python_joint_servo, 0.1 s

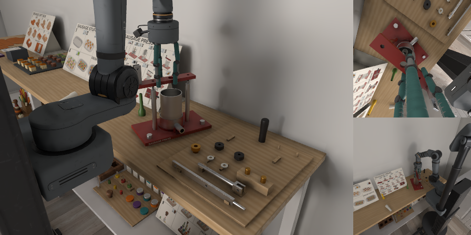R joints 3 -19 -2 117 -22 77 12, 460 61 209, 0 0 -100, -30 -95 0, 57. Torso joints 765. Base. Camera -152 -612 546, 62 62 -47, 71 -71 0
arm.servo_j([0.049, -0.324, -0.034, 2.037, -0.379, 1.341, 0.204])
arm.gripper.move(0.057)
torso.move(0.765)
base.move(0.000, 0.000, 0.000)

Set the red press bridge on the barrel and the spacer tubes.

arm.servo_j([0.050, -0.323, -0.033, 2.039, -0.375, 1.336, 0.203])
arm.gripper.move(0.048)
